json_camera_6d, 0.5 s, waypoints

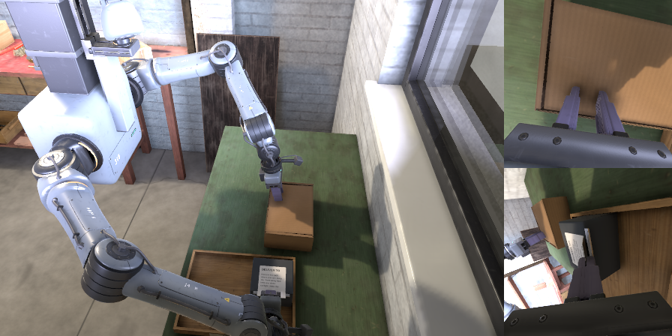R 50 342 967, 7 -12 99, -5 99 12, 0. L 93 91 1265, 21 74 63, -12 66 -74, 28. Base. Camera 1000, 0 -74 -67
{"right": {"position": [0.050, 0.342, 0.967], "rotation": [0.996, 0.054, -0.068, -0.045, 0.991, 0.123], "gripper": 0.000}, "left": {"position": [0.093, 0.091, 1.265], "rotation": [0.970, -0.078, -0.231, -0.123, 0.663, -0.738], "gripper": 0.028}, "base": [0.000, 0.000, 0.000]}

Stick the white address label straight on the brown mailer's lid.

{"right": {"position": [0.050, 0.334, 0.961], "rotation": [0.996, 0.053, -0.068, -0.045, 0.991, 0.123], "gripper": 0.000}, "left": {"position": [0.095, 0.075, 1.253], "rotation": [0.960, -0.113, -0.255, -0.123, 0.650, -0.750], "gripper": 0.028}, "base": [0.000, 0.000, 0.000]}
